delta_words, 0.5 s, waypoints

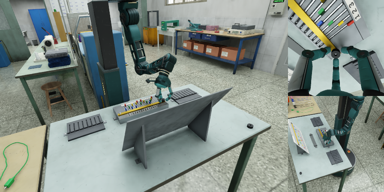R 90 496 862, 0 100 -1, 68 1 74, 33, tips 0 -25 153, 22 12 152, -21 12 152. Base. Camera 1375, -3 48 88, 100 6 0

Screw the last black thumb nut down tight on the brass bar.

R right 1 up 41 ccw 25 open 13t500494500i505503500m494503500 B500500500
